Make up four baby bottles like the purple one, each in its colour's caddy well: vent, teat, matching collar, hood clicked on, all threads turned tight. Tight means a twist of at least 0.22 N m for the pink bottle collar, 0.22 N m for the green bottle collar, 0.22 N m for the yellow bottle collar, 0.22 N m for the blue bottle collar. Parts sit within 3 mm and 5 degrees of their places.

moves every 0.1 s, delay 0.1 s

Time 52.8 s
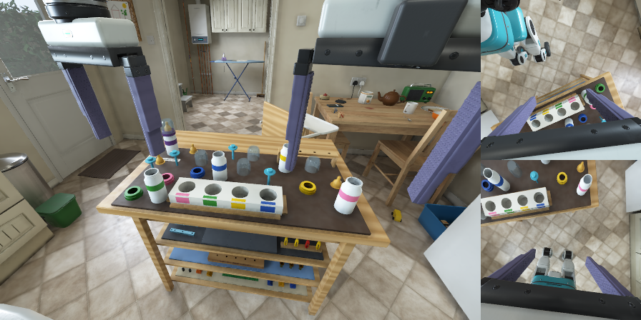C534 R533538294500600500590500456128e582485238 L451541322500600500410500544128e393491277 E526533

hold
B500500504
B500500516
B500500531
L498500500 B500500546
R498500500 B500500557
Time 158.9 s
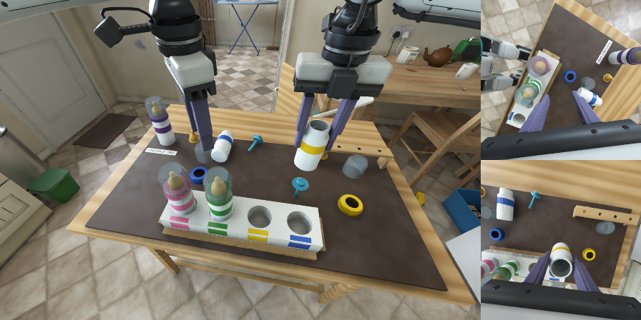C546 R537569323501600501599499483052e600508283 L479566330502600506452496588058e412509291 E500546

R458507463 L481526547504478498496e502515506
R460511464 L481525547504478498500e505515507
R465514468 L481525547504478497496e507515508
R475517477 L481525547503479497500e510516508
R485518487 L482525547503479497496e515518509
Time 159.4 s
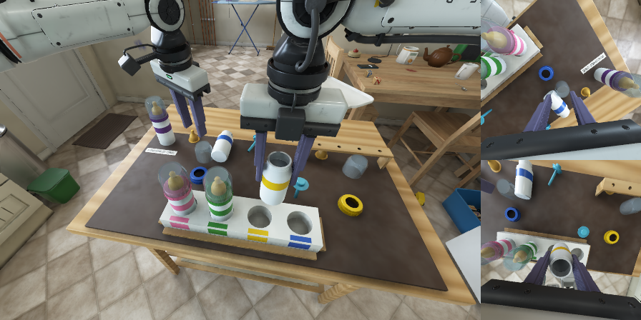C546 R516573304501600500599499483052e588504287 L469580356502599512421495561047e414517294 E500546

R493512495 L483524546504478496500e517517509
L484523542504478496497
R500501499 L487518533504481497500
L492513524503485497496
L496507514502491498500
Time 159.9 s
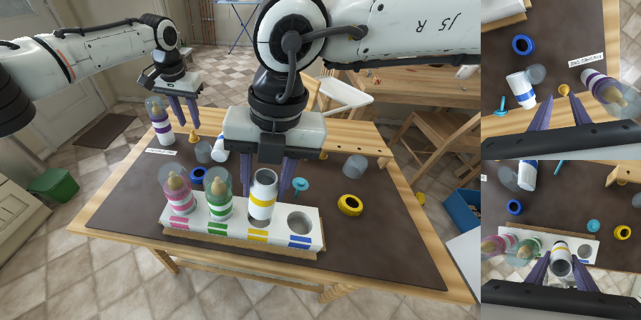C546 R511579300500600500599500483052e585506289 L459592379503598518403499523036e426527299 E500546

hold
L500500502501499500500
L500500501
hold
hold
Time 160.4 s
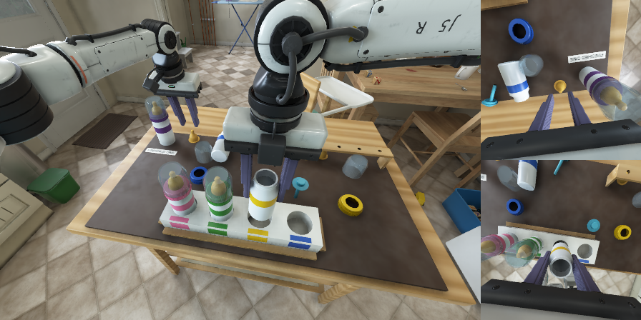C546 R512579300500600500599500483052e585506289 L459593382504598519401500517036e427528299 E500546

hold
R500513501
R499527501
R499533501500500501500
R500531500
R500523500e499507503
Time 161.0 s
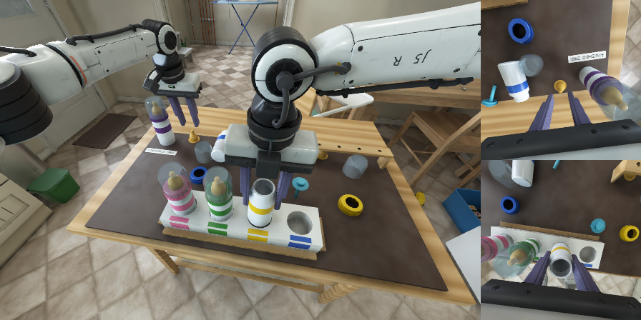C546 R511590300500600500599500483052e585512291 L459593382504598520401500517036e427528299 E500546

R500514500e498503502
R500506500
hold
hold
R500500500
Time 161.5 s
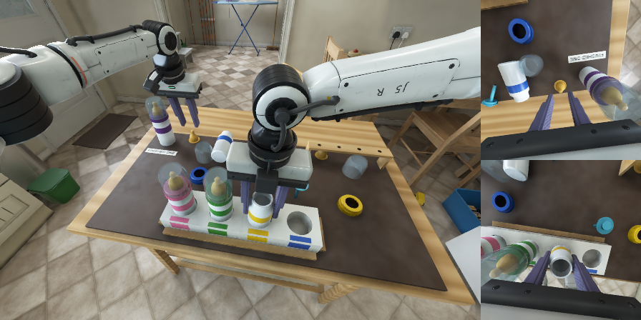C546 R511595300500600500599500483052e585513292 L459594382504598520401500517036e427528299 E500546

hold
hold
hold
R500500500500500500514
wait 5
R500496500
R500484500
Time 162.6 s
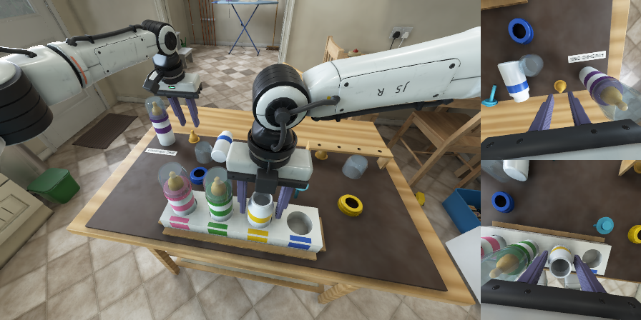C546 R511595300500600500599500483066e585513292 L459593382504598520401500517036e427528299 E500546

R500469500
R500453500500499500500
R504447503500497500496
R515454510500495499500e511483488
R526473518499495499492e518494489
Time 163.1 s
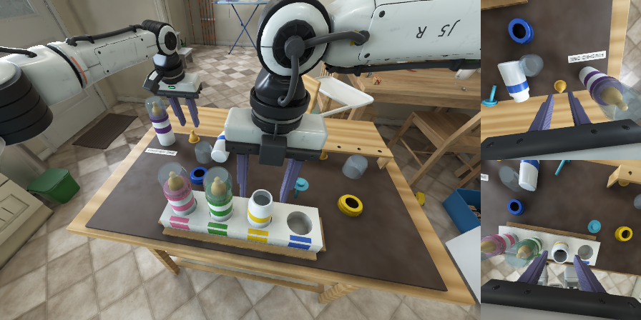C546 R513574301499600500599501486064e588504287 L459593382504598520401501517036e427528299 E500546

R535503525499495500500e525510493
R539526529500495500496
R538535527500495500500
R533532523500495499496
R525525518501496499500
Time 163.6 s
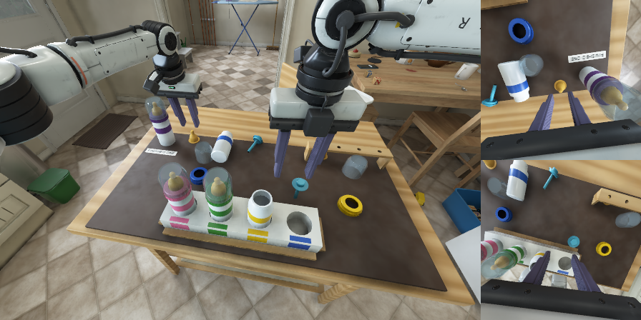C546 R530579313499600499600501495054e599512284 L459594382504598520401500517036e426528299 E500546

R517517512501497499496
R508508506
R502502503
R500500501
hold
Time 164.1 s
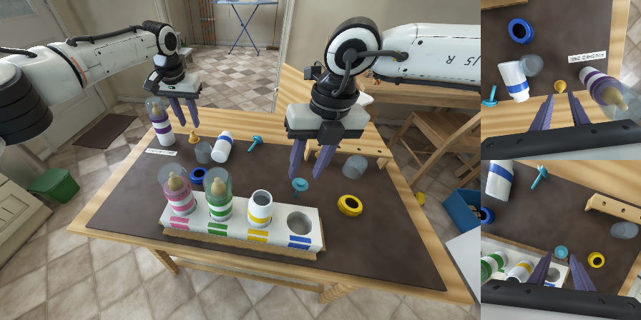C546 R538587319500600500600500500046e604517283 L459594382504598520401500517036e426528299 E500546

hold
R501509500500499501500
R501517501
R501518500
R500514500500500500463
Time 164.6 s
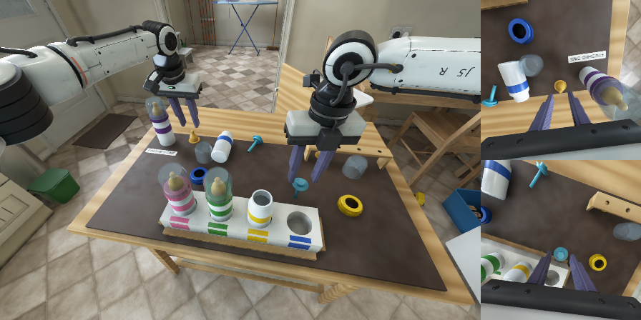C546 R538592319500600500600500501046e604520284 L459594382504598520401500517036e426528299 E500546

R500508500
R500504500
hold
hold
hold
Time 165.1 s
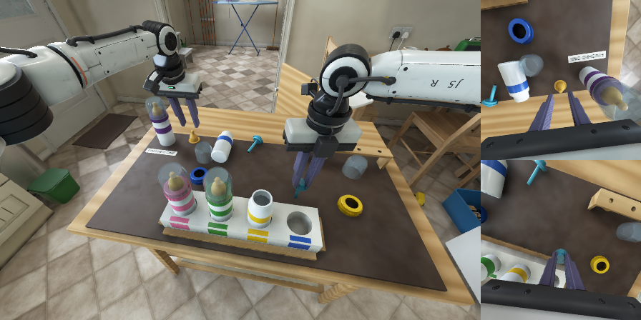C546 R538595319499600500600501500017e605521284 L459594382504598520401500517036e427528299 E500546

hold
hold
hold
R498490499
R496478497e497487498
R489467492e492480499
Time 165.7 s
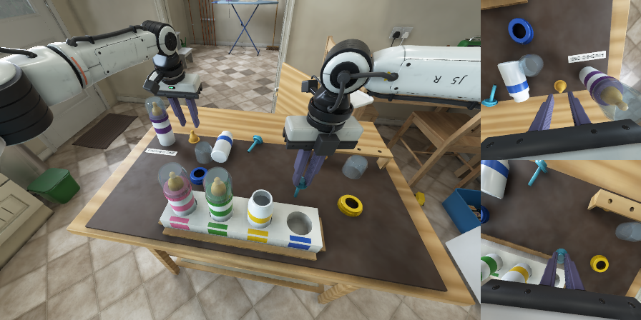C546 R538592319499600500600501501017e604520284 L459594382504598519401500517036e426528299 E500546

R483461487
R478459484
R474461481
R472464480
R471466479
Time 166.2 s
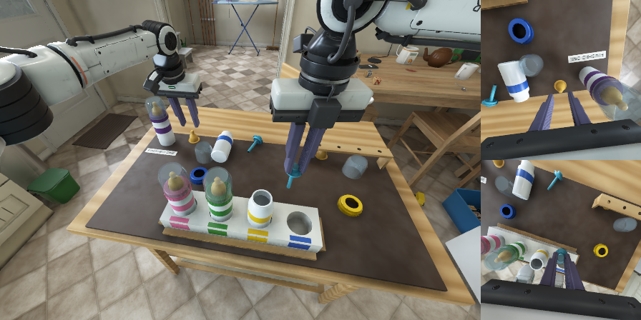C546 R525569310500600500600500501017e596507284 L459594382504598520401500517036e427528299 E500546

R471470478e477478500
R472476479
R477488484
R485501489
R493505495
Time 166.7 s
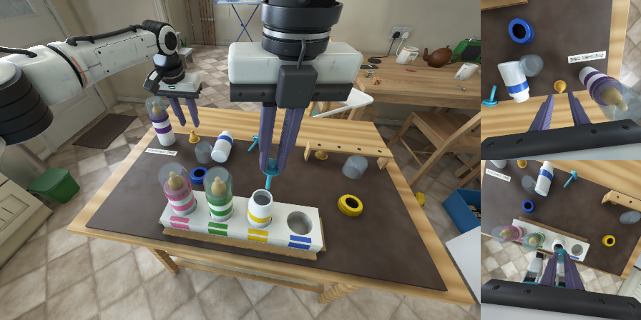C546 R512559300500600500600500500017e586499285 L459593382504598520401500517036e427528299 E500546

R498503499
hold
hold
hold
R499510500 L501510500
R499521500501500499500 L501520500500500501500
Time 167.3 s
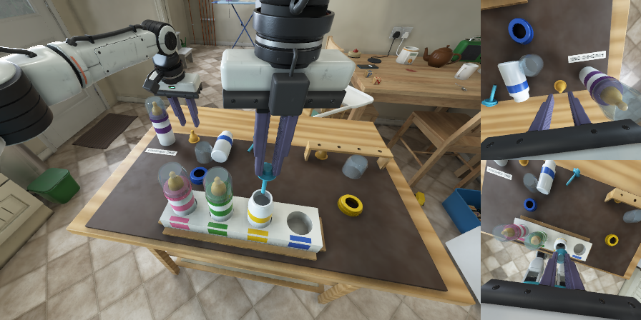C546 R511561300499600500600501500017e585499285 L459594382504598520401500517036e427528299 E500546

R499530500 L500522500
R500534500e501511506 L500516500500500500464
R500531499e501511505 L500508500
R500525500e501509504 L500504500
R500517501
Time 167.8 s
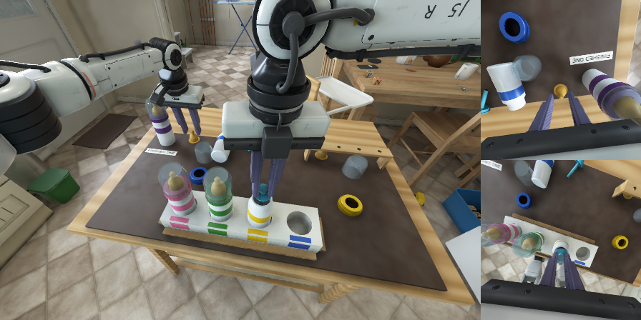C546 R511577300500600501600500500017e585505289 L459602382503598520401499517035e427532300 E500546

R500510500
R500505500
hold
hold
R500500501499500500513
hold
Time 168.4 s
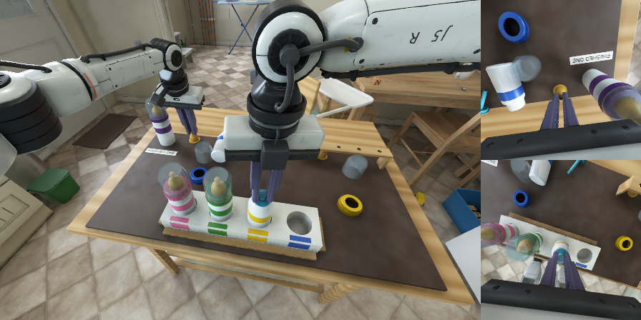C546 R511580300500600501600500501017e585507290 L459602382502598520401499517010e427532300 E500546

hold
hold
hold
R500500500
R501495500 L500496499
R502484501 L501485498
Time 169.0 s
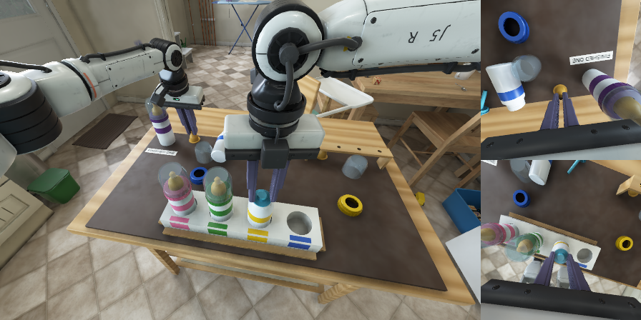C546 R511580300500600500600500501030e585507289 L459602382502598520401499517010e426532300 E500546

R511476503501500500506 L506469492
R526474505 L513458481
R539483507500500500512 L520457470e483470491
R546499509 L524462463
R548513510499500500517 L527470458
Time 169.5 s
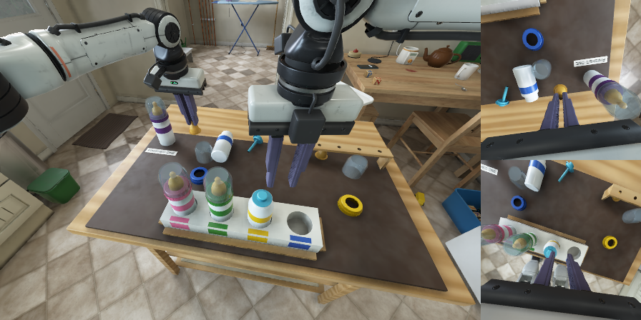C546 R521570302500600501600500501030e595505284 L464586374503598520401500517010e421523297 E500546

R547522509e536517481 L529476456
R546525509500500499506 L530479454
R545526509 L530482452e498482493
R544527509500500499506 L532485452e502482494
R544527509 L532486452e506484496
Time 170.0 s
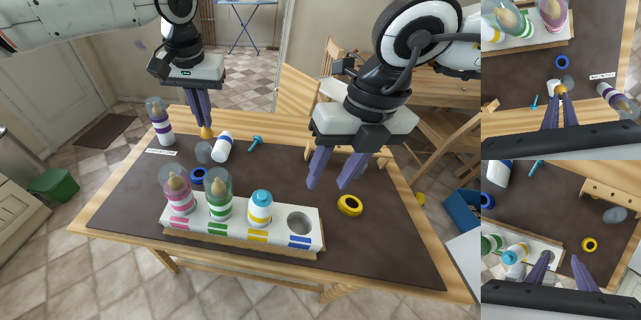C546 R547581307500600500600500501053e614515273 L479572350503598521401499517010e416512293 E500546

R542528509500500499506 L532487451e510485497
R539528508 L532487451e513485497
R532525507501500500505 L532487452e517484497
R523521505 L532487452e520484497
R513514503501501499506 L531489452e522484496
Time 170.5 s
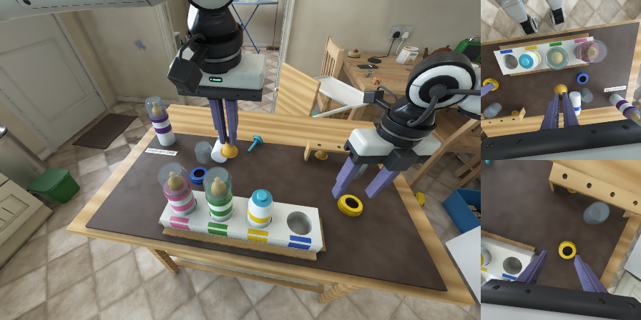C546 R568596311500600500600500501070e625525262 L496565324503598520401499517010e421503291 E500546

R505507501 L529491455
R501502500500500500500 L525495462
L519500471
L512503482
L505503492
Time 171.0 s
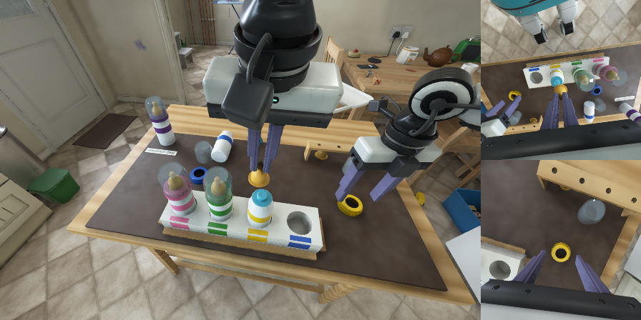C546 R572600312500600500600500500076e627527261 L510561301503598520401499517010e434496289 E500546

hold
hold
hold
hold
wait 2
R500511500 L500509501
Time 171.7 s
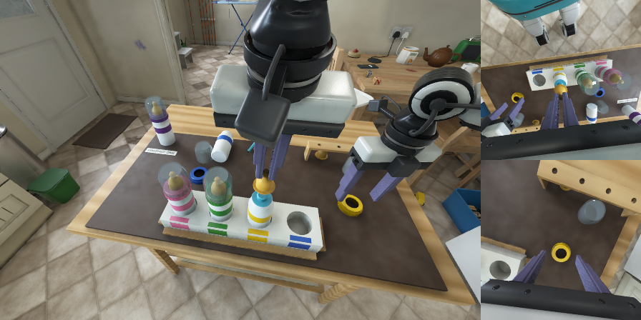C546 R572600312500600500600500500076e627527261 L511562300503598519401500517010e434496289 E500546

R501522500 L500518501
R501523500 L501521501
R500517501500500500464 L501519501
R500510500 L500514500
R500504500 L499509500
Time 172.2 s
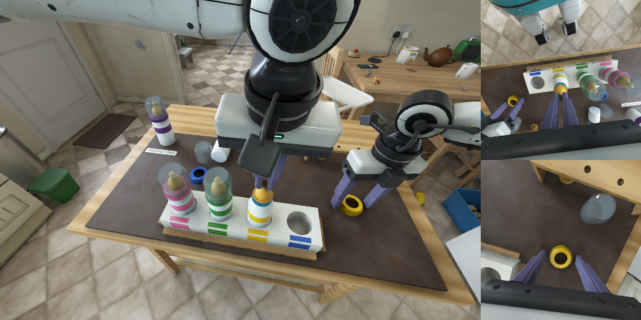C546 R572609312500600500600500501076e627530262 L511571300503598519401500517010e434500291 E500546

L500504500
hold
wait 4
L500500500500500500518
hold
hold
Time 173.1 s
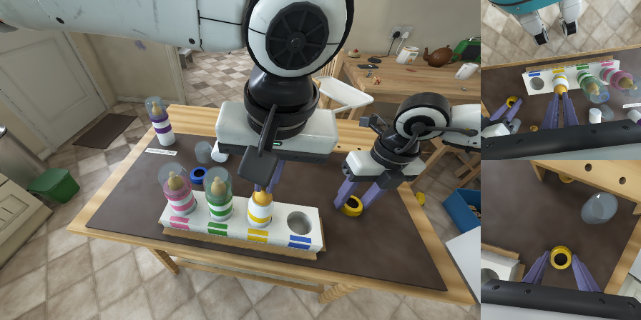C546 R572609312500600500600500500056e627530262 L511572300503598520401500517010e434500291 E500546

hold
hold
hold
R497495499500497500500 L499494500
R492485498500492500500 L498484500499499500500e497492496
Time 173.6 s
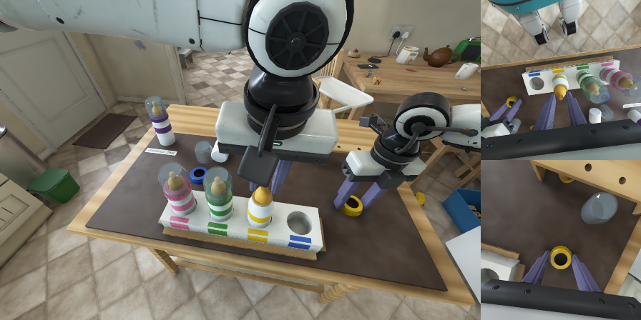C546 R572609312500600500600500501056e627530262 L511572300503598520401500517028e434500291 E500546

R482473497500486500500 L492474505497497500500e492490494
R470463494500482500500 L483467512495496500500e484493494
R461459493500479499500 L473470519495496500500e477498495
R457459492500478499500 L464482525495496500500e472504497
R456461491499479500500 L460495529495496501500e471510499
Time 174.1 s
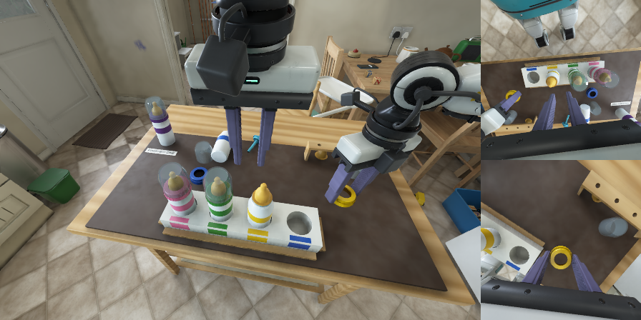C546 R557592309501600501595499532056e622523267 L502558306502599513401501511028e428497289 E500546

R456462491499479501500 L459504530495496501500e473513500
R455463492499478501500 L460510529495496501500e475514499
R455463491500478500500 L462513527496496501500
R454465491500479500500e463476518 L468512522496497501500
R452467491500479501500e460477516 L476510516496497501500
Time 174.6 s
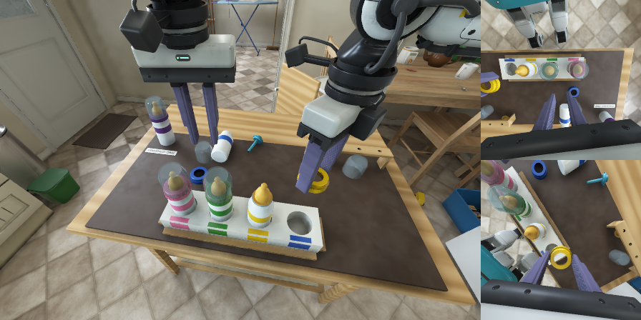C546 R531569304501600500572499570056e602508281 L480562323501600502400501503028e412505289 E500546

R453480491500479501500e461486516 L485507511498497501500
R456500491500479501500e463497517 L493503505
R467516493500480501500e473506515
R483523497500482501500e488511510
R496520499500488501500
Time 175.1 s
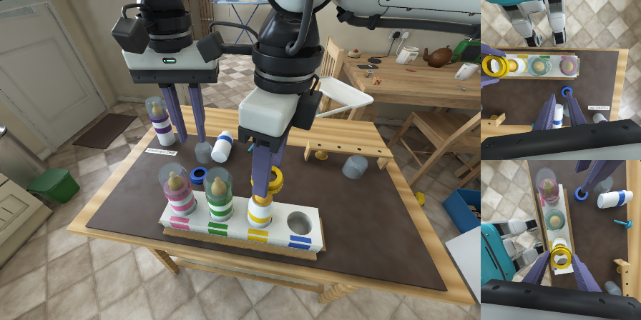C546 R511569300501600500543500590056e586506289 L476564326500600500400500501028e411507289 E500546

R500511501500494501500
L500500500
R500501500
hold
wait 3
R501514500500500499500
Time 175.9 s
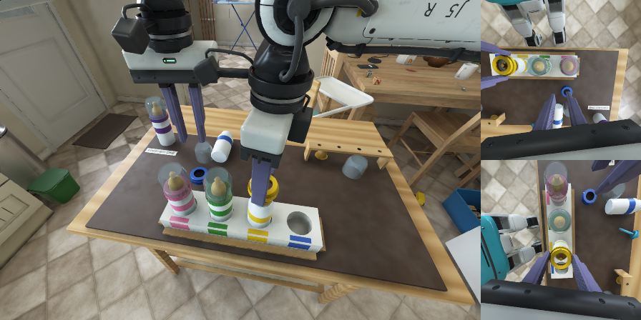C546 R511573300500600500535500594056e586509290 L476564326500600501400500501028e410507289 E500546

R501526500
R501524500
R501515500
R500508500
hold
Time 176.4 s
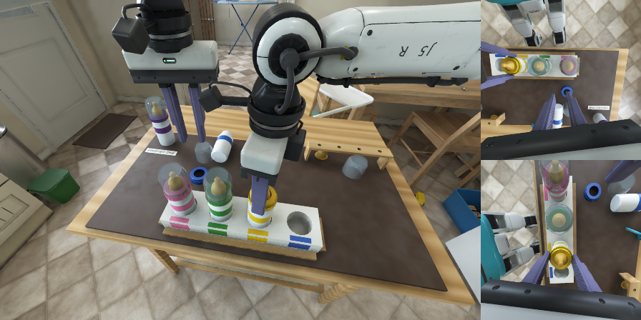C546 R511582300500600500535500594056e586514292 L476564326500600501400500501028e410507289 E500546

hold
R500502500500524500500
R500502500500548500500e499490497
R500502500500557500500
R500502500500558500500e499487495
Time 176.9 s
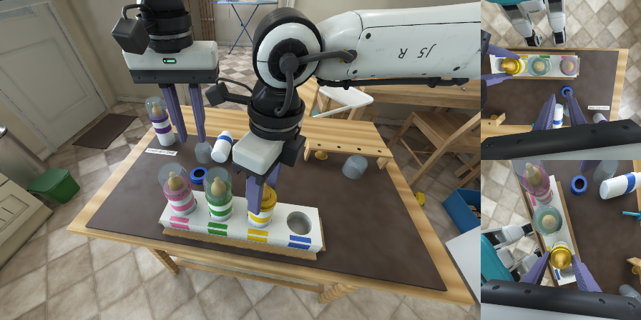C546 R511582300500600500565500576056e585512291 L476564326500600501400500501028e410507289 E500546

R500502500500559500500
R500502500500559500500
R500502500500559500500e499487495
R500502500500559501500
R500502500500558500500e498485493
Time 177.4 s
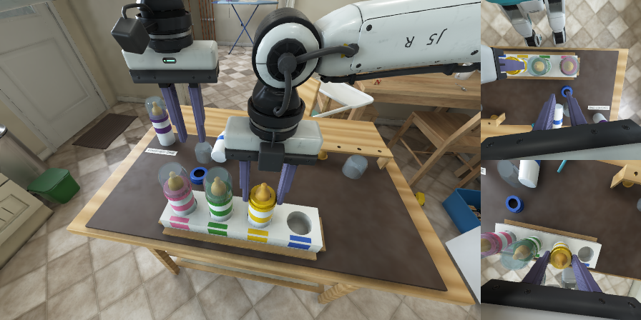C546 R511582300501600500597499477056e585505289 L476564326500600501400500501028e410507289 E500546

R500502500500558500500
R500502500500559500500e497485492
R500502499500559501500
R500502499500558501500e495483491
R500502500500558500500
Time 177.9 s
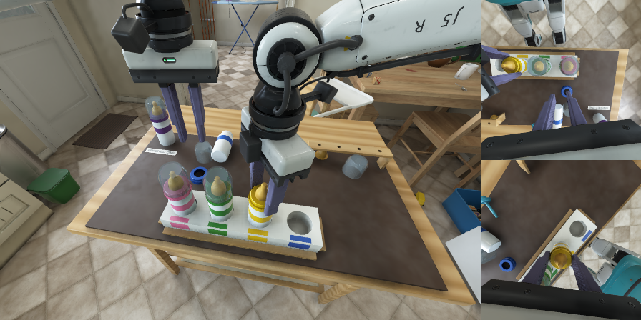C546 R512582300500600500514500401056e582495284 L476564326500600501400500501028e411507289 E500546

R500502500500559500500
R500502499500559500500e490482489
R500502499500559500500
R500502499500558500500
R500502500500558500500e485481486
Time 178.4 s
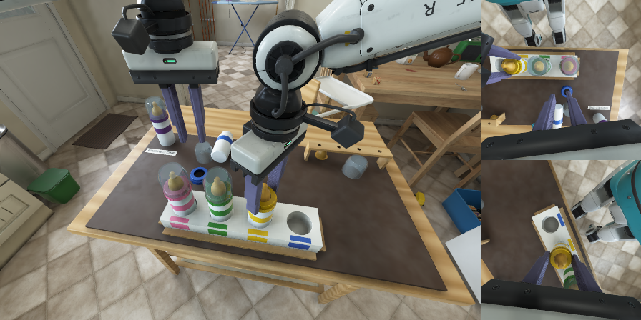C546 R512583300500600500426500433056e578487279 L476564326500600501400500501028e410507289 E500546

R499502500500559500500
R499502499500559500500
R499502499500558500500
R500502500500558500500
R500502500500559500500e489493493
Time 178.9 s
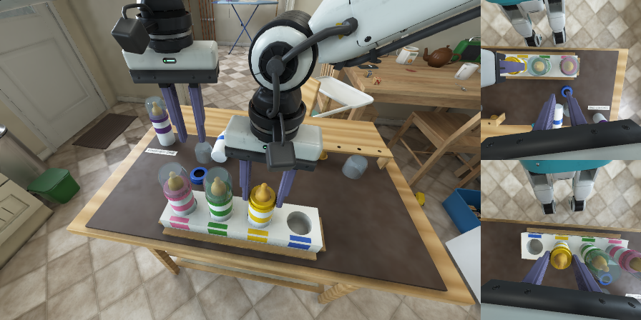C546 R511583300500600501410500544056e568476270 L476564326500600501400500501028e410507289 E500546

R500502500500559500500e496499499
R500502500500555500500e495498498
R500502500500534500500
R499502500500513500500
hold
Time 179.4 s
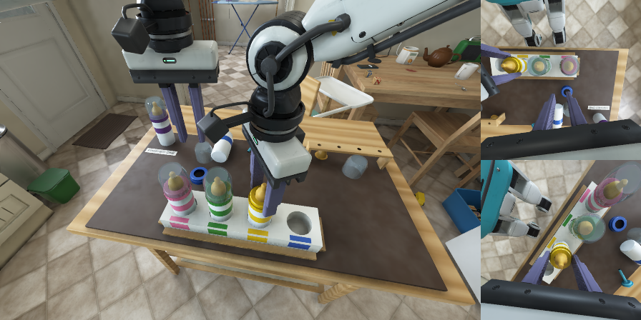C546 R511583300500600500474500597056e566475269 L476564326500600501400500501028e411507289 E500546

R500502500
R500500500
hold
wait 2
R500500500500500500510
hold
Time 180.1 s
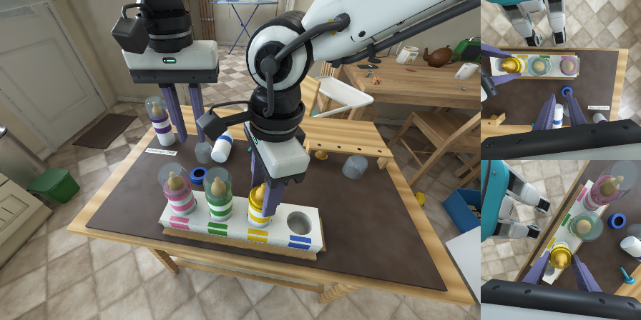C546 R511583300500600500475500597056e566475268 L476564326500600501400500501028e411507289 E500546

hold
hold
hold
R500497500
R500492500500499500500
